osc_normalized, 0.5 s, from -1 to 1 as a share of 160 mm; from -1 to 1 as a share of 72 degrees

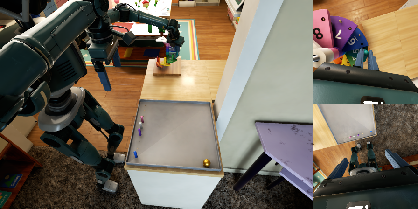R 332 -120 469, 0 0 -100, 0 -100 0, 110. L 541 555 176, 18 33 -93, 87 -50 -1, 13. Base. Camera 531 -546 801, -10 67 -74, 99 10 -4

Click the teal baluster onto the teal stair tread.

[0.000, 0.000, 0.000, 0.000, 0.000, 0.000, -1.00, 0.000, 0.000, -0.003, 0.000, 0.000, 0.000, 0.50, 0.000, 0.000, 0.000]
